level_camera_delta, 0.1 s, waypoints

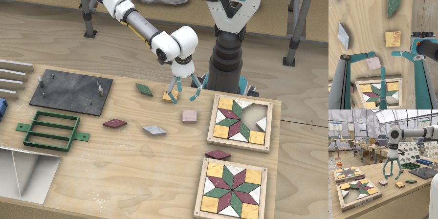R 61 1376 1126, 1 100 -1, 74 0 67, 57, tips 0 -35 200, 31 18 200, -30 17 199. Base. Camera 1446, 0 79 61, 100 1 0

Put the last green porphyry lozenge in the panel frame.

R422501545502498501499t500500500i500500500m500500501 B500499500
